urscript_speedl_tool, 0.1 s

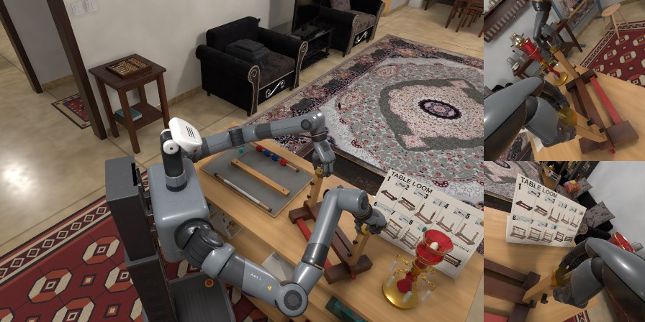R 462 929 688, 0 100 1, 99 0 16, 32, tips 16 23 123, 26 72 124, 6 71 124, -13 40 60. L 352 927 990, 0 100 0, -50 0 87, 32, tips 17 -23 123, 26 -71 124, 6 -72 124, -13 -40 59. Base. Camera 1223, 1 66 75, 100 -2 0

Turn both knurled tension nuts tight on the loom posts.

speedl(in_tool([0.000, 0.000, 0.000, -0.01, 0.02, 0.05]), a=5) # right
rq_move(167) # right
set_thumb([-0.005, -0.033, 0.005]) # right
set_index([0.000, 0.021, 0.005]) # right
set_middle([0.000, 0.016, 0.006]) # right
set_ring([0.000, 0.000, 0.000]) # right
speedl(in_tool([0.000, 0.000, 0.000, 0.00, -0.01, 0.08]), a=5) # left
rq_move(170) # left
set_thumb([0.000, 0.029, 0.001]) # left
set_index([0.000, -0.017, 0.001]) # left
set_middle([0.000, -0.017, 0.002]) # left
set_ring([0.000, 0.000, 0.000]) # left
set_base([0.000, 0.000, 0.00])
